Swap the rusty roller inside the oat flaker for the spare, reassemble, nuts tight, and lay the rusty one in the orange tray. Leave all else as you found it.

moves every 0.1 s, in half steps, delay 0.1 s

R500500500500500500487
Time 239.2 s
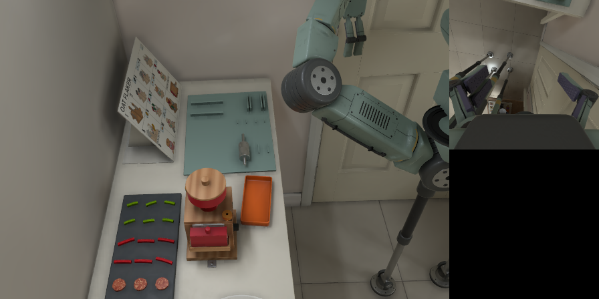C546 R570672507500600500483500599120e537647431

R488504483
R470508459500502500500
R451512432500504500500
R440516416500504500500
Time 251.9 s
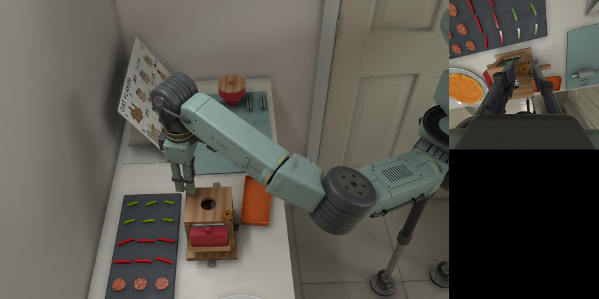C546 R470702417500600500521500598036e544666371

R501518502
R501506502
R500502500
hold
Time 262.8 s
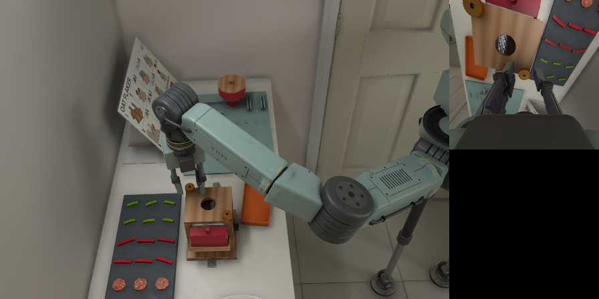C546 R470705417500600500400500499036e543670370

R500500500500626500500
R500500500500628500500
R500500500500630500500
R500500500500628500464e503488501
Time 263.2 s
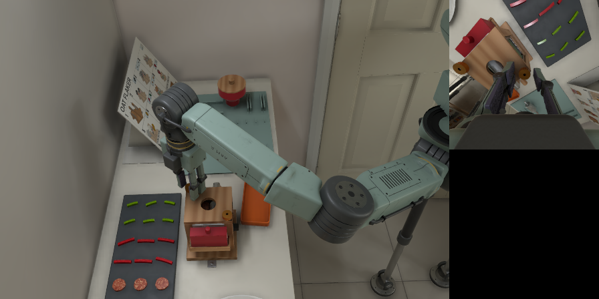C546 R470705417500600500436500577036e543670370

R500498500500628500500
R500498500500620500500
R500502500500580500500
hold
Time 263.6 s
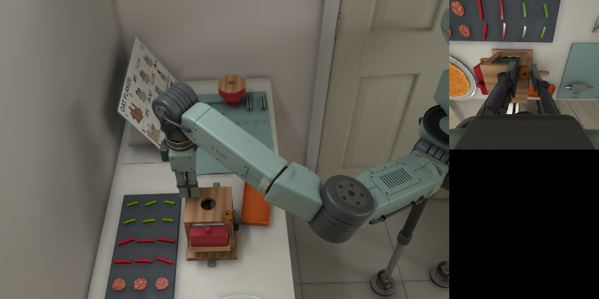C546 R470705417500600500516500599022e543669370

hold
hold
R501502497500450500500
R501502497500400500500
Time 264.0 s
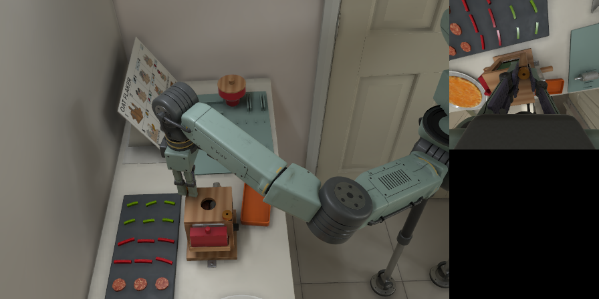C546 R470705417500600500520500598020e543669370

R501502497500372500500
R501502497499372498500
R501502497499372498500
R501502497499370498500
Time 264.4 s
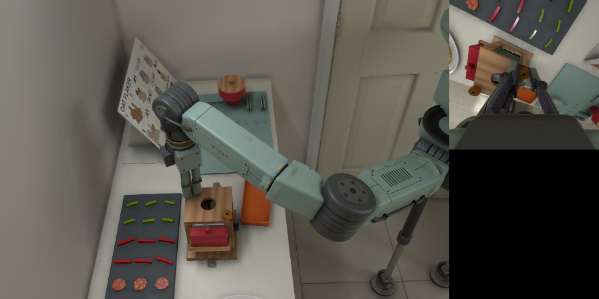C546 R470705417500600500440500580020e544666370

R501502497500368500500
R501502497500372500500
R501502497502370499500e510470505
R501502497502370499500
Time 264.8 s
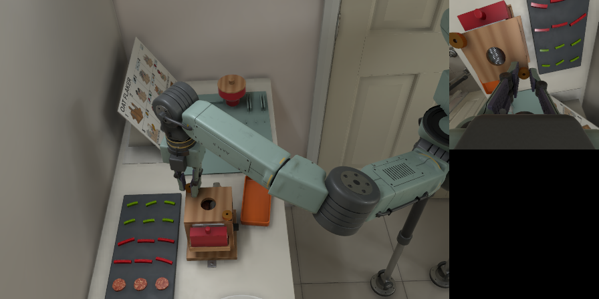C546 R470705417500600500400500502020e546661371

R501502497500370500500
R501502497499372498500e501496502
R499502498499370498500
R500502500500372500500e500500500
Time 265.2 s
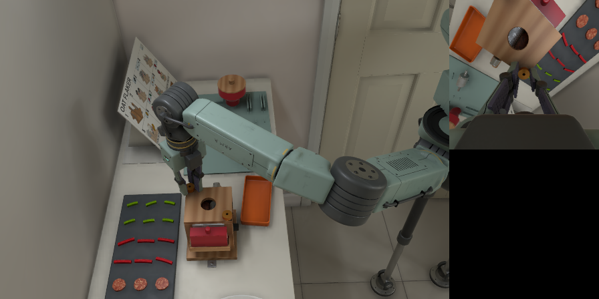C546 R470705417500600500436500423020e547658372

R500502500500370500500e499506498
R499502498500370500500
R499502498502372499500e499506496
R499502498500372500500
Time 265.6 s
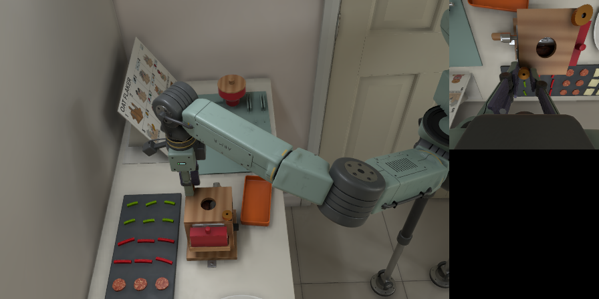C546 R470705417500600500522500402020e547658372

R499502498500372500500e499504498
R499502498500372500500e497506499
R499502498500374500500
R499502498500386500516e499506496
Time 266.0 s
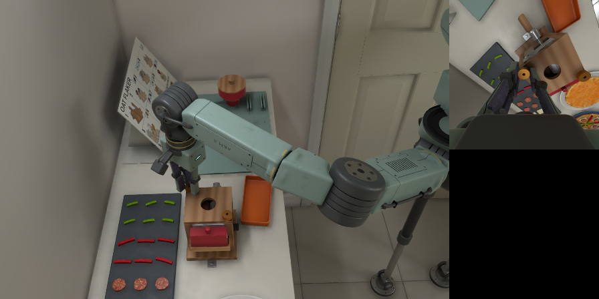C546 R470705417500600500589500455020e547658372

R499502498500470500500
R499502498500562500500
R500500500500614500500e492528494
R501500502500626500500
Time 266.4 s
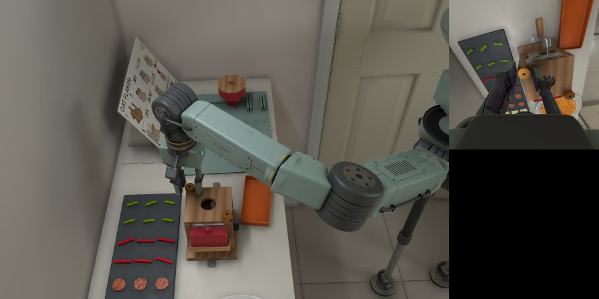C546 R470705416500600500590500457036e546662371

R500502500500626500500
R500500500500630500500
R500500500500626500500
R500500500500628500500
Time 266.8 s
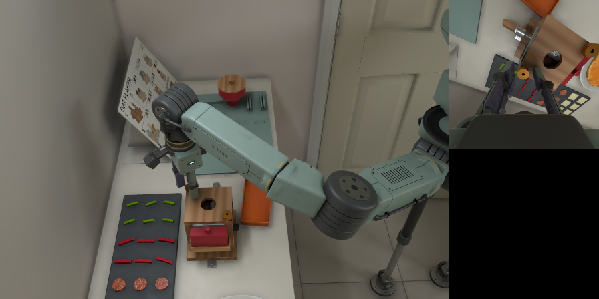C546 R470705416500600500524500403036e544667370

R500500500501628502500
R500500500501626502500
R500500500500624500500e501496502
R499502503498628501500
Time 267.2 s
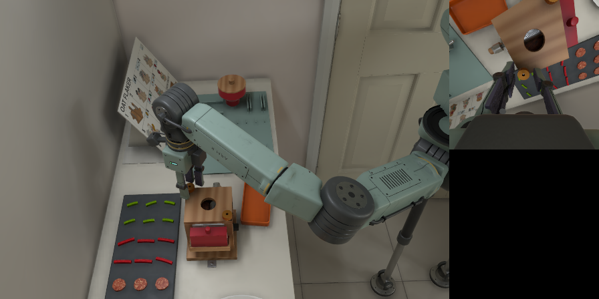C546 R470705416500600500439500421036e543669370

R500500500498628501500
R500500500500628500500
R500500500500628500500e502494499
R500500500500626500500
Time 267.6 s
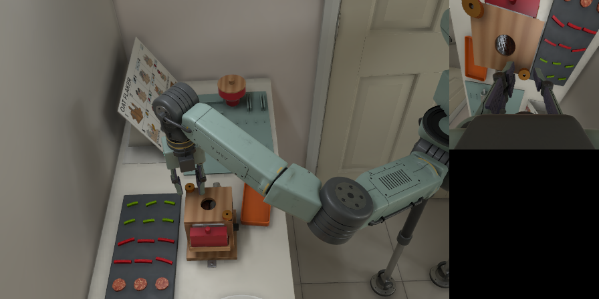C546 R470705417500600500400500498036e543670370

R500498500500628500500
R500502500500626500500e494506502
R500502500500628500500e504488501
R500498500500628500464
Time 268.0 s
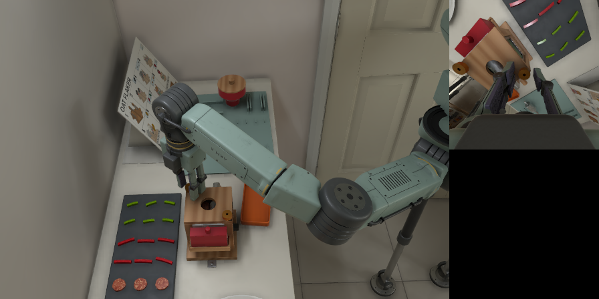C546 R470706417500600500436500577036e543669370

R500498500500626500500
R500500500500616500500
R500502500500578500500
R500500500
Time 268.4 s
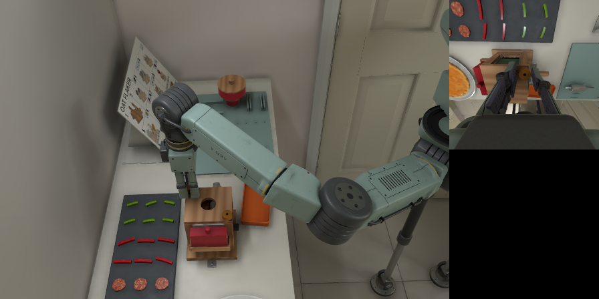C546 R470705417500600501516499599022e543671370

R499500498498506501500
hold
hold
hold
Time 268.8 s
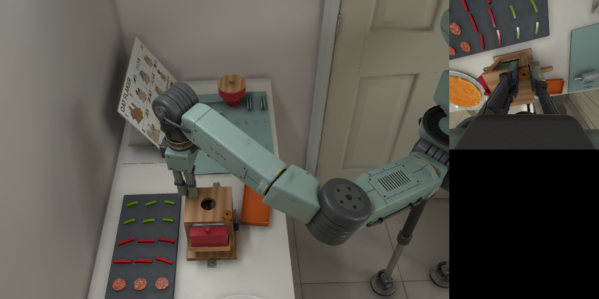C546 R470705417500600500522500598021e543671370

R499496498500484500500
R501494497500464500500
R501492497500428500500
R501492497500394500500
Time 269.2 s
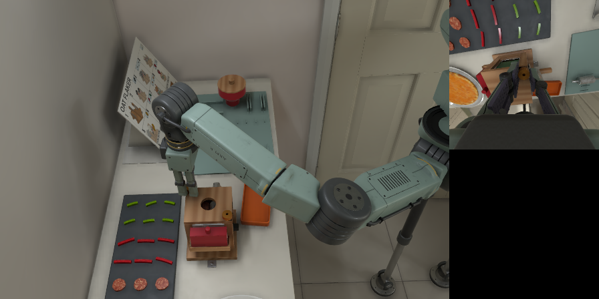C546 R470705417500600500506500600020e543670370

R501492497500374500500
R501492497500372500500
R501492497500370500500
R501492497500370500500
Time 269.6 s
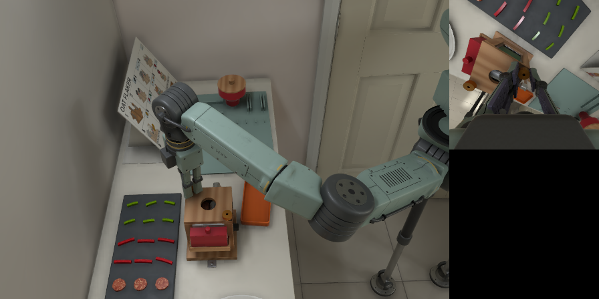C546 R470705417500600500429500571020e544666371

R501492497500370500500e510468505
R501492497500372500500
R501494497500372500500
R501494497500370500500
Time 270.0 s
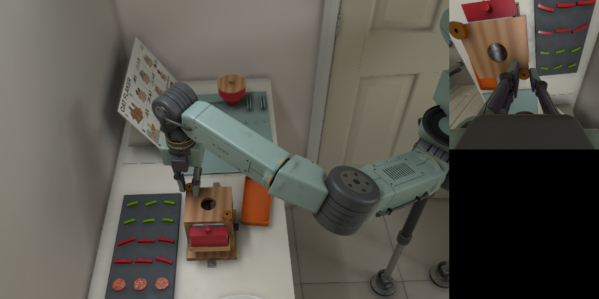C546 R470705417500600500401500489020e546661371

R501494497500370500500
R501494497500370500500e503490503
R501494497500368500500
R500494500500370500500e501496502
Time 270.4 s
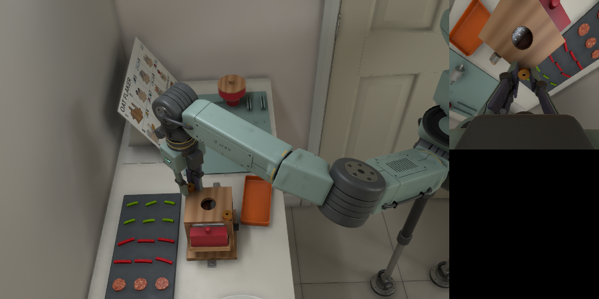C546 R470705417500600500447500415020e547659372

R500494500500370500500e498502501
R499494498500372500500
R499494498500374500500e498500501
R499494498500372500500e500500500
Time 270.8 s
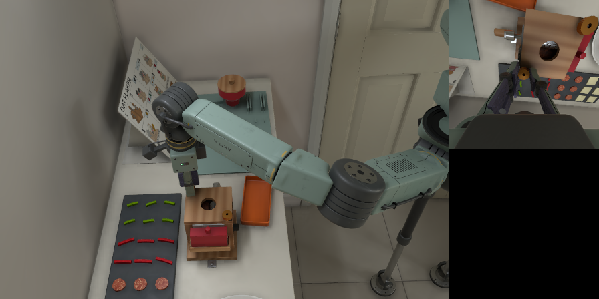C546 R470705417500600500533500406020e547658372

R499494498500370500500
R499494498500370500500e500502500
R499494498500372500500
R499494498500370500500e500502500
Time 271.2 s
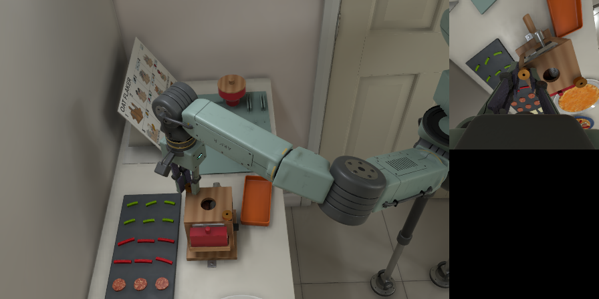C546 R470705417500600500595500467020e547659372

R499494498500372500500e501498502
R499494498500382500500
R499494498500420500500
R499494498500466500500
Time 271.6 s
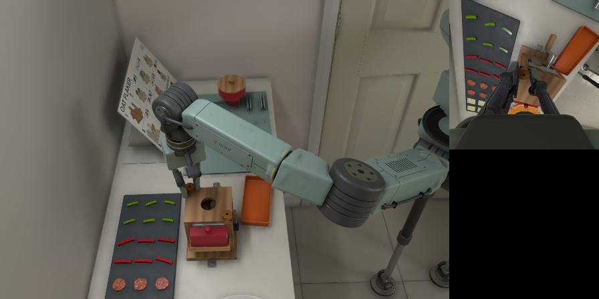C546 R470705417500600500587500550020e547657372

hold
hold
R499494498500500500516
hold
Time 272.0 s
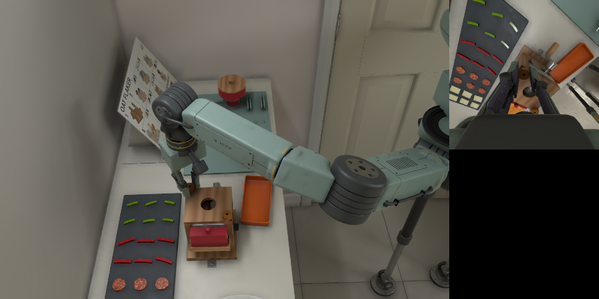C546 R470705417500600500583500555020e547657372

hold
R500500500
hold
hold
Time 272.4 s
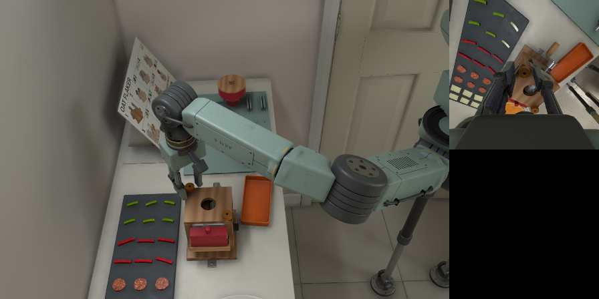C546 R470704417500600500583500555036e547657372

hold
R500504500
R500506500500508500500
R500506500500550500500
R500502500500596500500
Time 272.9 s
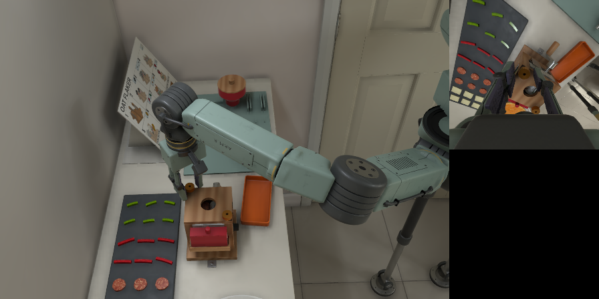C546 R470705417500600500590500544036e547658372

R500500500500622500500
R500500500500624500500
R500500500500626500500
R500500500498628501500
